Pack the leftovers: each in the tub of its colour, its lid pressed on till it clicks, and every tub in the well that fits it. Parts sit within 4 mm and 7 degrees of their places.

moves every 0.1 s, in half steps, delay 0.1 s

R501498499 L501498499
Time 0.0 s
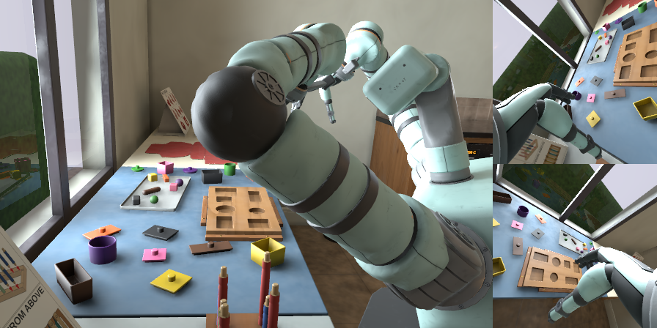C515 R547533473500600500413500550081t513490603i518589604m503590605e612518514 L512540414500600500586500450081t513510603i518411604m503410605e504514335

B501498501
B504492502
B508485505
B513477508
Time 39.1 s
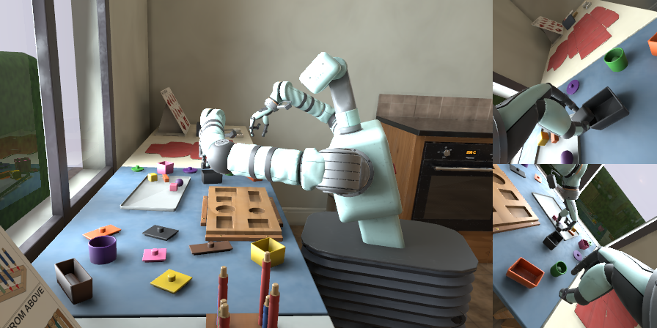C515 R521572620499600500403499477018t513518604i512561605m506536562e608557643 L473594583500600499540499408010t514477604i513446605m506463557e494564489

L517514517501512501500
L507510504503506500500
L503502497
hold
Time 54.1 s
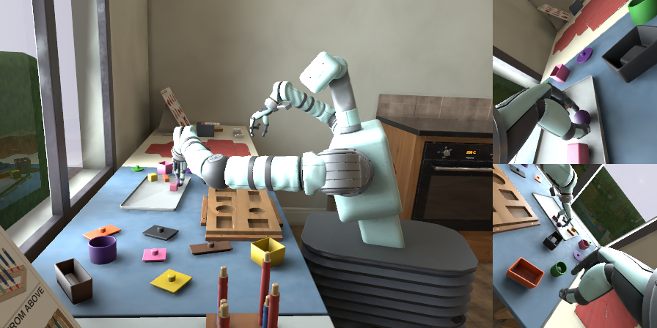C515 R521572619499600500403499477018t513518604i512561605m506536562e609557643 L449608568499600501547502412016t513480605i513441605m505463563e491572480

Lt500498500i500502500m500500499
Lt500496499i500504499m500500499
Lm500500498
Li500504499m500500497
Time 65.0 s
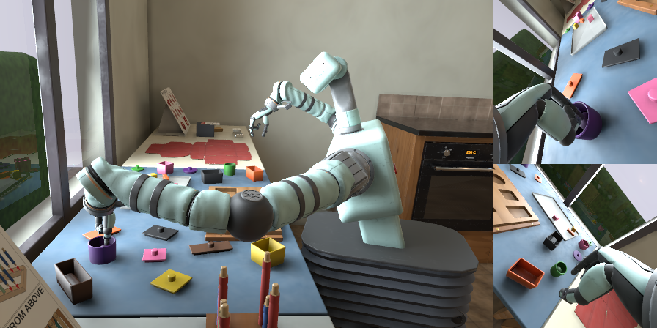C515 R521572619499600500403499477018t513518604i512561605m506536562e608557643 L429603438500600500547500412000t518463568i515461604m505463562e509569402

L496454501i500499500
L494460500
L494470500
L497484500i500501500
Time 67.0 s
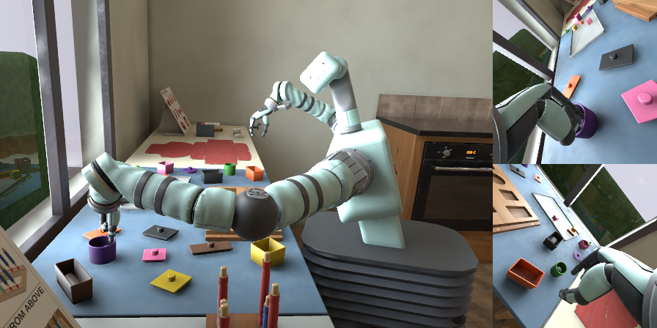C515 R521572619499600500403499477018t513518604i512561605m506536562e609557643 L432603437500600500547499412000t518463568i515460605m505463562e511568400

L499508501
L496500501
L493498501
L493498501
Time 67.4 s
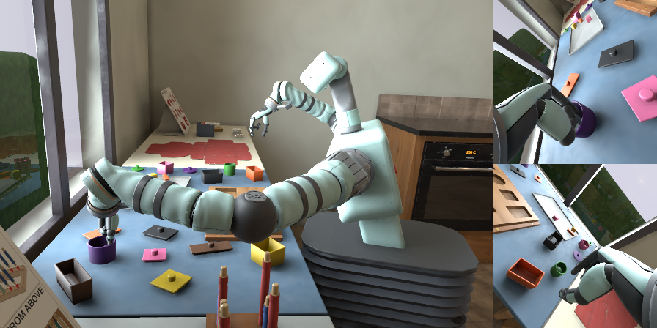C515 R521572619499600500403499477018t513518604i512561605m506536562e609557643 L431605437500600499547499412000t518463568i515461604m505463562e511569401

L493498501
L494496500
L497496500
L500496500
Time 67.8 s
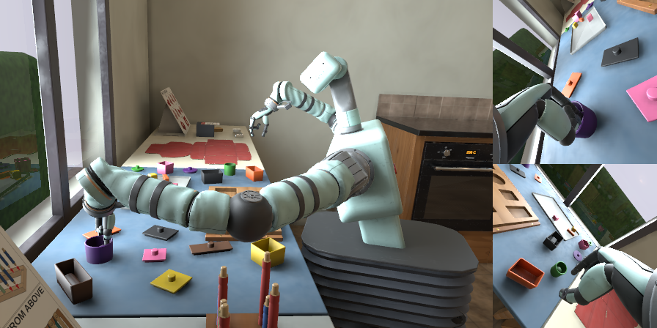C515 R521572619499600500403499477018t513518604i512561605m506536562e608557643 L429604438500600500547499412000t518463568i515461604m505463562e509569402

L501484499i499499500
L501470499
L499458501i500501500
L496454501i500502500
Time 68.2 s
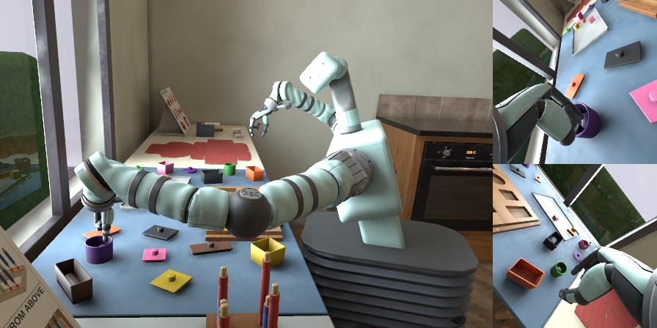C515 R521572619499600500403499477018t513518604i512561605m506536562e609557643 L429600438500600499547499412000t518463568i514460604m505463562e508568403

L493462501i500501500
L493472501i500499500
L497484500
hold
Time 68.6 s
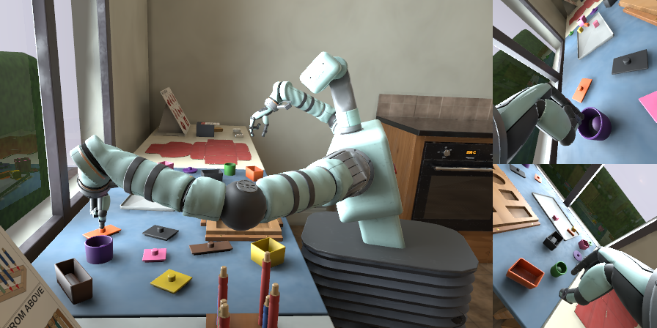C515 R521572619499600500403499477018t513518604i512561605m506536562e609557643 L427594438500600499547499412000t518463568i515461604m505463562e506565405

L503496500i500499501
hold
L503494500
L503488500
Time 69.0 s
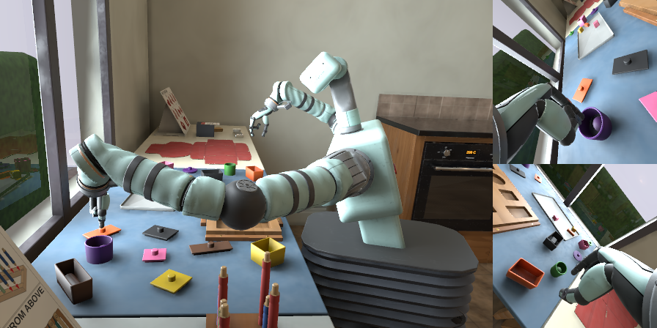C515 R521572619499600500403499477018t513518604i512561605m506536562e609557643 L427593438500600499547499412000t518463568i515461604m505463562e506565406

L503482500501500501500
L503480500
L503482500
L503488500
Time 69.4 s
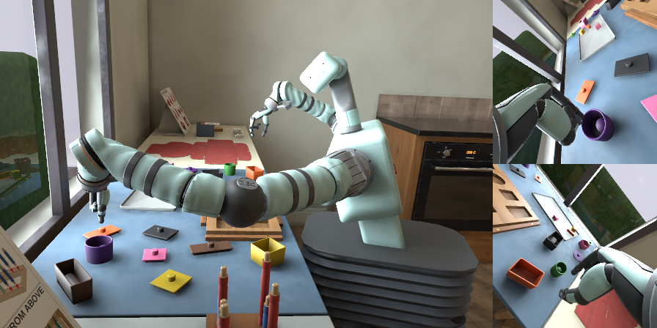C515 R521572619499600500403499477018t513518604i512561605m506536562e609557643 L427590438500600500547500412000t518463568i515460604m505463562e506564406

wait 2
Li500499500
Lt500499506i499492502
Lt498506523i497476504
Lt497525536i498461502
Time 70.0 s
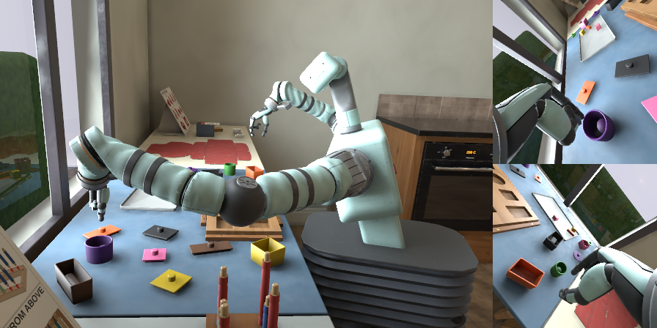C515 R521572619499600500403499477018t513518604i512561605m506536562e609557643 L427589438500600500547500412000t518463569i515459605m505463562e505564406

Lt495545529i499462498
Lt497542514i501473495
Lt498525501
Lt499511498i500493498
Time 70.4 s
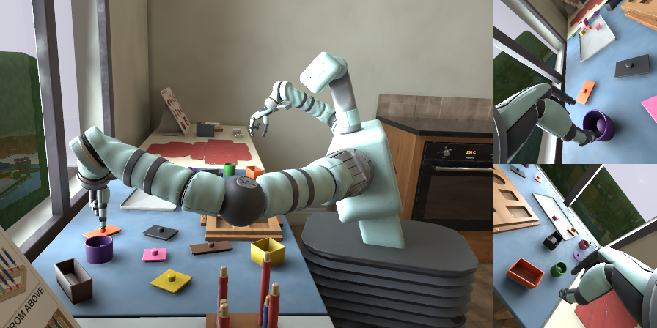C515 R521572619499600500403499477018t513518604i512561605m506536562e609557643 L427589438500600500547500412047t513500606i513418606m505463562e505564406

Lt500504499
hold
L507498504t500495501i500506501
L518502516500502500500t500489501i500512501
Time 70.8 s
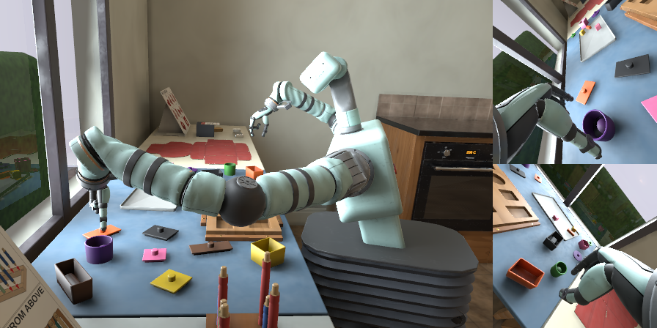C515 R521572619499600500403499477018t513518604i512561605m506536562e609557643 L427589438500600500547500412060t513510603i513412604m505463562e505564406

L535508530500504500500t500488501i500511501
L551514542500506500500t500488500i500511500
L564518552500508500500t500489500i500512500e528496472
L574520562501510499500i500506500e530492473
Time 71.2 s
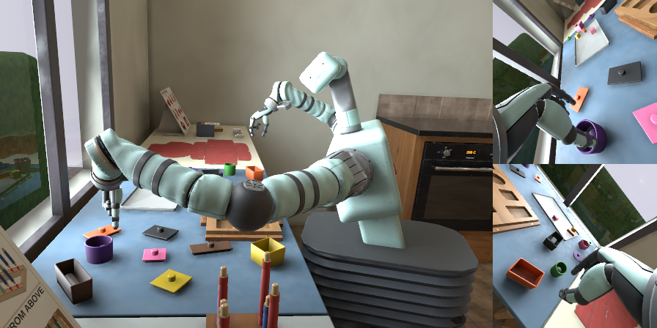C515 R521572619499600500403499477018t513518604i512561605m506536562e609557643 L434592444500600499545500411041t513498605i513425605m505463562e510564401

L576522565501510499500i500503500m500500499
L568520559501508499500t500501500i500501500m500501500
L557514548503506500500t500498500i500503500
L541510535503506500500t500501500i500501500m500500501
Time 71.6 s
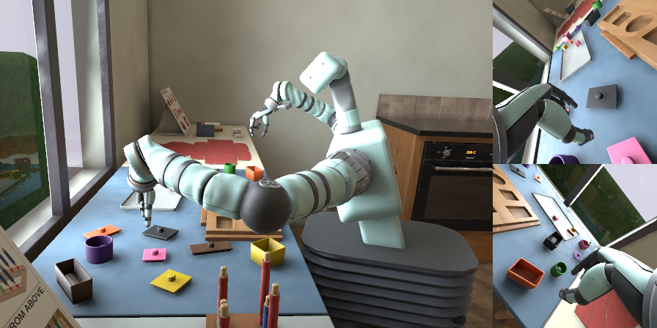C515 R521572619499600500403499477018t513518604i512561605m506536562e608557643 L449597458500600499539499408030t513491605i513432605m505463562e516562396

L528506523t500496500i500504500m500500499
L514502508t500499500i500501500m500499500
L504498501i500502500
Lt500498500i500499500m500500501
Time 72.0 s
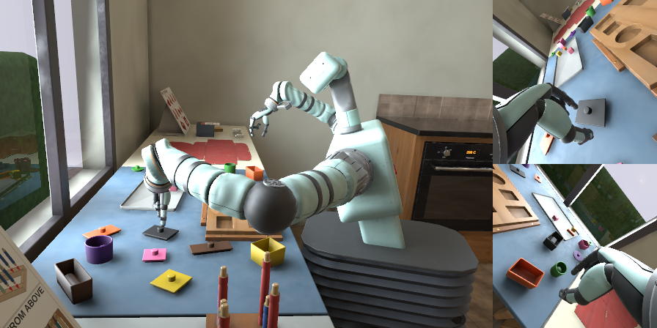C515 R521572619499600500403499477018t513518604i512561605m506536562e608557643 L455599463499600500536500407027t513489605i513435606m505463562e518561394

hold
B501498497
B506491486
B513480470
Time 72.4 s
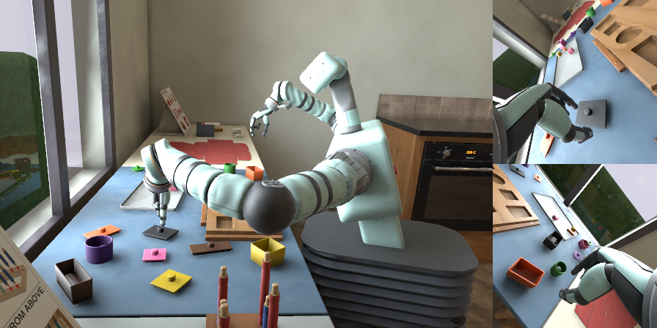C515 R522572620499600500403499478018t513518604i512561605m506536562e609557643 L455599465500600501535501407026t513487605i513434606m505463563e517561395

R500504511499500499500 B519469455
L501496513497500500500 B523461444
B526456437
B526456436
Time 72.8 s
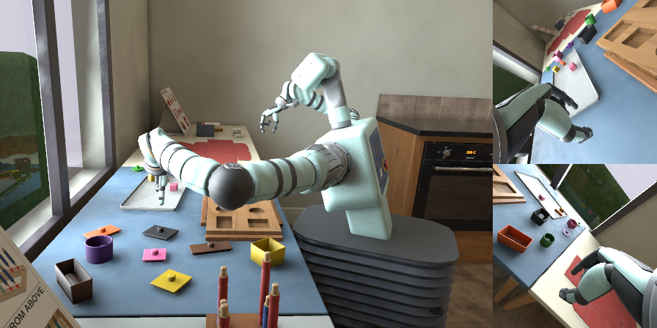C515 R536572650500600500400500492018t513518604i512561605m506536562e623557656 L447599506500600500521500402026t513487605i513434606m505463563e501562423

B524459440
B520466450
B515476464
L500498492 B508488481
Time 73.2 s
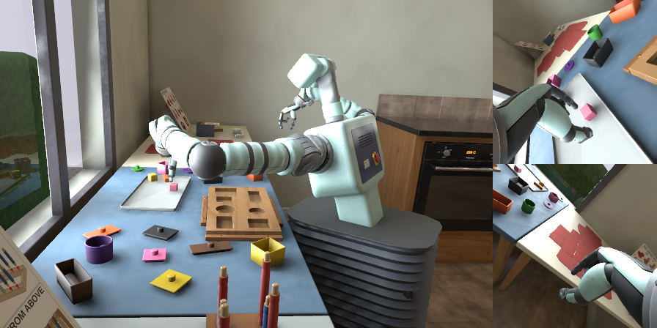C515 R558573680499600499400500509018t513518604i512561605m506536562e647557672 L446599553500600500504500400026t513487605i513434606m505463563e484561463

hold
hold
hold
R504500504
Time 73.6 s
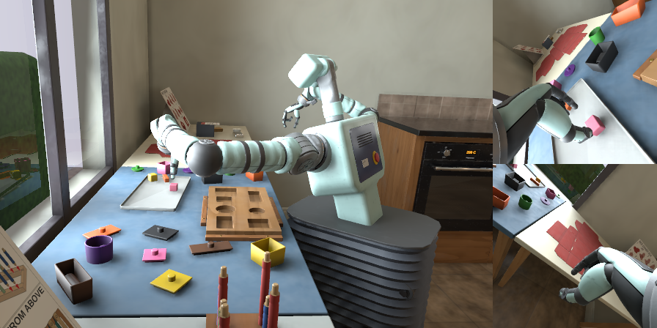C515 R561571681500600500401500511018t513518604i512561605m506536562e651556674 L446599557500600500503500400026t513487605i513434606m505463563e482561471

hold
hold
hold
hold
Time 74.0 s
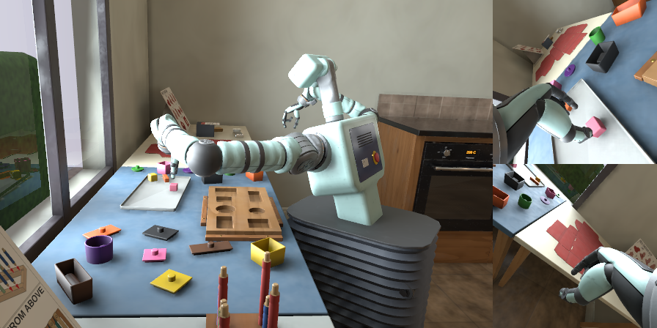C515 R561572682500600500401500511018t513518604i512561605m506536562e651557674 L446599558500600500503500400026t513487605i513434606m505463563e482561471

hold
L501500499i500501500
L501510493t500498500i500502500
L501520487t500496499i500505499m500500498
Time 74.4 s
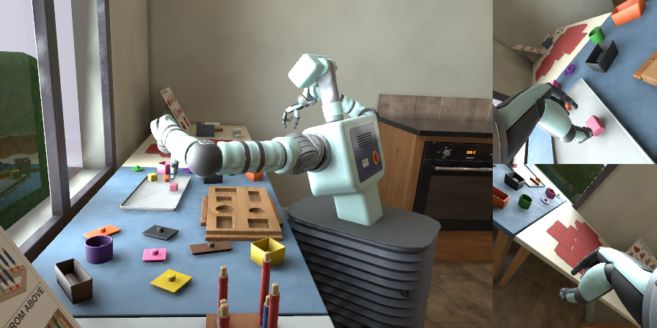C515 R561572682500600500401500511018t513518604i512561605m506536562e651557674 L446600557500600500503500400025t513487605i513435606m505463563e482562471

L503524489t500499500i500502500m500500499
L503522494t500496499i500504499m500500498
L501522499t499500500i500499500m500500501
L501520499
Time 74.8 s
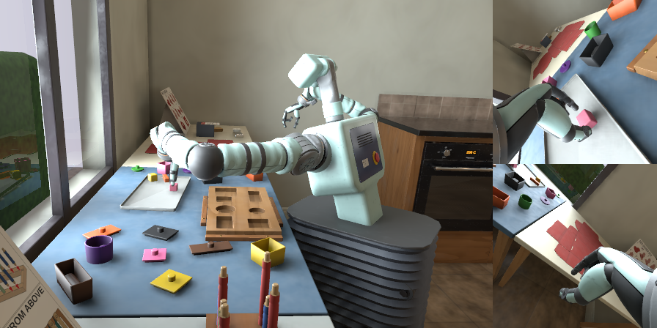C515 R561572682500600500401500511018t513518604i512561605m506536562e651557674 L446605556500600500503500400020t513484604i513439605m505463561e483563470

L501510499
Lt500501500
hold
Lt500498500i500502500
Lt500495500i500504500
hold
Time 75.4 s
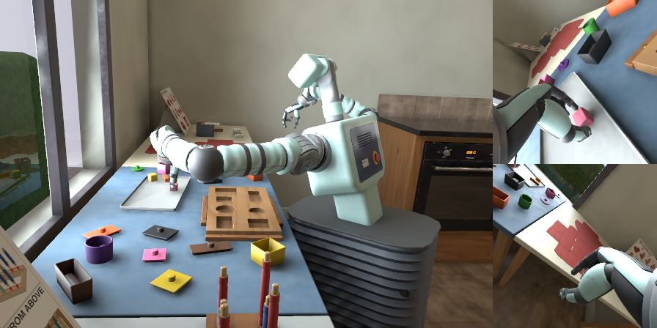C515 R561572682500600500401500511018t513518604i512561605m506536562e651557674 L446608556500600500503500400022t512484604i513437605m505463562e483564470

Lt500496500i500504500
Lt501500500i500501500
Lt500497500i500503500m500500498
Lt500501500i499500500m499500500
Lt500497500i500503500m500500499
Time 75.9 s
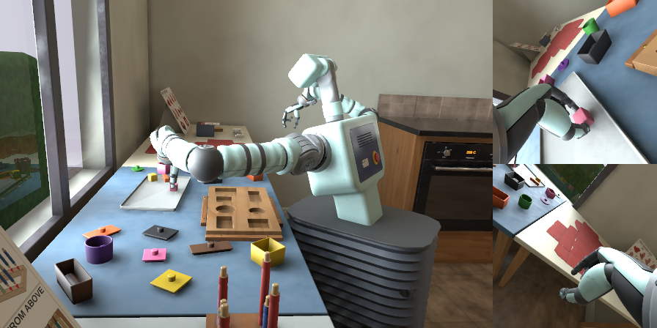C515 R561572682500600500401500511018t513518604i512561605m506536562e651557674 L446608556500600500503500400015t513480604i513442605m505463562e483564470

Lm500500498
Lt500496499i500504499
Lt500496499m500500497
Li500504499
Lm500500498
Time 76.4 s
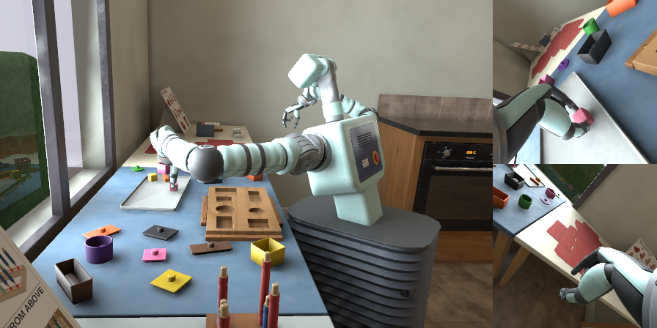C515 R561572682500600500401500511018t513518604i512561605m506536562e651557674 L446608556500600500503500400013t513478604i513443605m505463559e483564470

L501494499500498500500
L500480503500496500500
L499466513500492500500
L490466535500482500500
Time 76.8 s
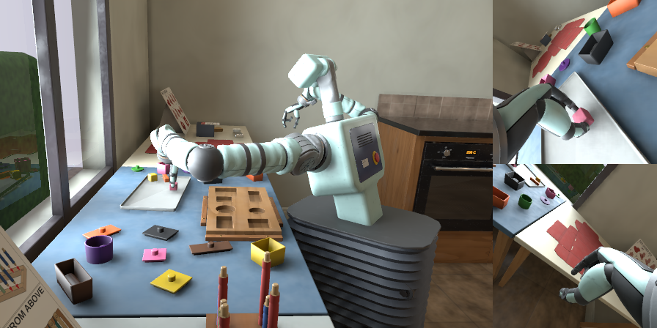C515 R561572682500600500401500511018t513518604i512561605m506536562e651557674 L446606556500600500504500400012t513478604i512443605m505463557e483563470

L482474558500470500500
L472478582500458500500
L465476600500448500500
L462474612501442501500
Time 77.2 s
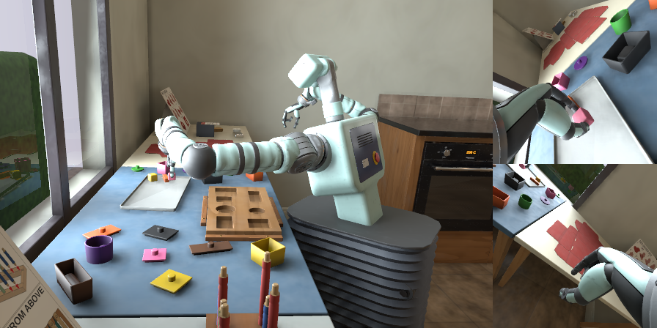C515 R561572682500600500401500511018t513518604i512561605m506536562e651557674 L442601568501600499526499403012t513478604i512443605m505463557e477566480

L463474616500438503500
L465474612500440503500
L466474605501444504500
L472480588501452504500
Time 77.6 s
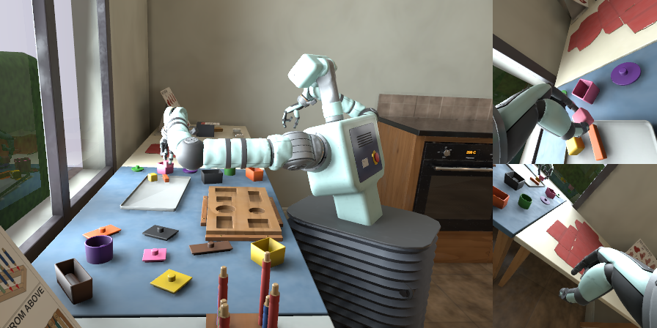C515 R561572682500600500401500511018t513518604i512561605m506536562e651557674 L433596593502600499565498424012t513478604i512443605m505463557e469566506

L479486566501464504500
L487500541501476501500
L493512521501486501500
L496512507
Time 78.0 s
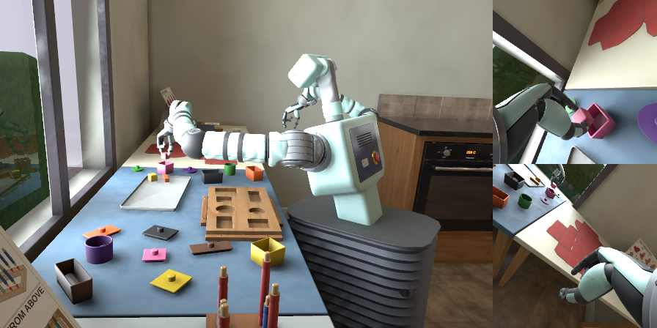C515 R561572682500600500401500511018t513518604i512561605m506536562e651557674 L428594610501600499584499446012t513478604i512443605m505463557e470564527

hold
hold
hold
hold
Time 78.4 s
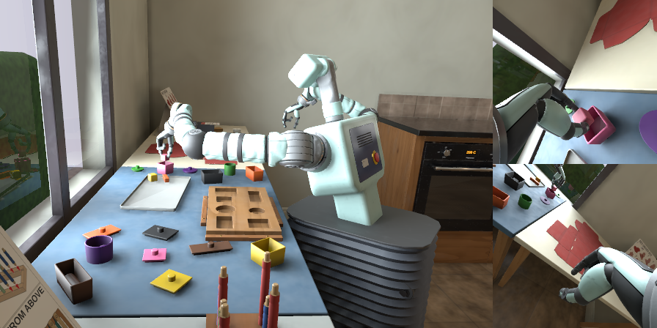C515 R561572682500600500401500511018t513518604i512561605m506536562e651557674 L428595611500600500585500447012t513478604i512443605m505463557e470565528

hold
L500496494
hold
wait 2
L501510499500504500500
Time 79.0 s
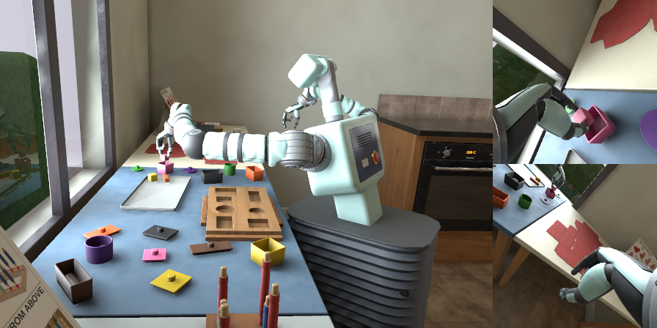C515 R561572682500600500401500511018t513518604i512561605m506536562e651557674 L427595610500600500585500447012t513478604i512443605m505463557e470565527

L503520497500506500500
L501522496501504499500
L500518497
L501510499
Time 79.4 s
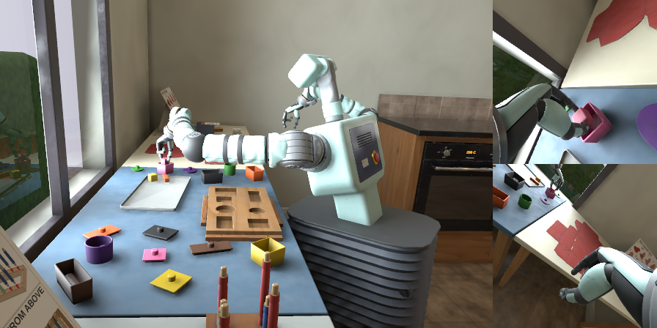C515 R561572682500600500401500511018t513518604i512561605m506536562e651557674 L427600610501600500583500445012t513478604i512443605m505463557e470567526

Lt500497500i501503500
Lt500499500i500501500
Lt500501500i500499500
Lt500501500i500499500
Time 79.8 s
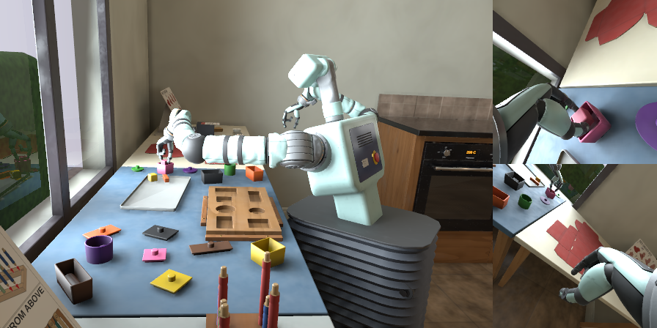C515 R561572682500600500401500511018t513518604i512561605m506536562e651557674 L427601610501600500583500445013t513479604i513443605m505463557e470568526

Lt500502500i500498500
Lt500502500i500498500
Lt500502500
Lt500502500i500498500m500500502
